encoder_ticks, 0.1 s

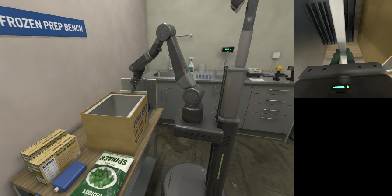R joints 13 34 89 9 39 -24, 581 -161 248, 34 3 -94, -8 100 0, 20. Torso joints 539. Base. Camera 60 890 650, 32 -87 -38, -94 -33 -5
2193,2436,3055,2156,2487,1780,20,539,0,0,2048

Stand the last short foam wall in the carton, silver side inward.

2192,2426,3051,2152,2501,1785,19,539,0,0,2048
